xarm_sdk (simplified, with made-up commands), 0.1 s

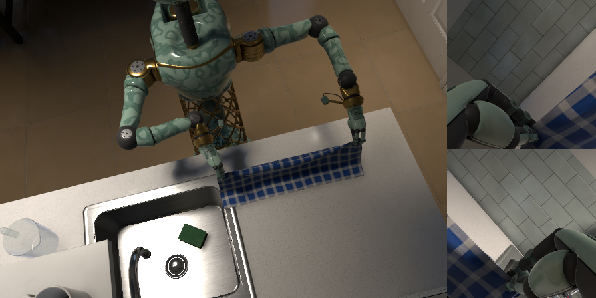R 427 -9 1029, 44 7 -89, 88 14 45, 0, tips 13 33 105, 18 41 105, 4 41 105. L 426 443 1031, 45 1 -89, -89 -4 -45, 0, tips 12 -32 105, 19 -42 105, 5 -41 105. Camera 874 36 2182, -42 -1 -91, 21 97 -11
right.set_servo_cartesian([427.3, -8.6, 1029.2, 153.5, -0.2, 98.9])
right.set_gripper_position(0)
right.move_thumb(12.5, 32.9, 104.7)
right.move_index(17.8, 41.0, 105.1)
right.move_middle(4.1, 40.8, 104.9)
left.set_servo_cartesian([426.1, 443.1, 1030.6, -153.4, -0.3, -87.8])
left.set_gripper_position(0)
left.move_thumb(12.5, -32.3, 105.1)
left.move_index(18.6, -42.0, 105.5)
left.move_middle(4.5, -40.7, 104.9)

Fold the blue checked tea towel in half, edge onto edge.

right.set_servo_cartesian([413.3, -8.6, 1017.8, 153.4, -0.2, 98.9])
right.set_gripper_position(3)
right.move_thumb(17.1, 66.3, 85.9)
right.move_index(14.9, 18.8, 92.4)
right.move_middle(4.2, 30.4, 98.2)
left.set_servo_cartesian([411.8, 443.1, 1018.6, -152.9, -0.1, -88.3])
left.move_thumb(17.4, -67.3, 85.1)
left.move_index(14.3, -18.4, 92.3)
left.move_middle(4.4, -31.9, 99.5)
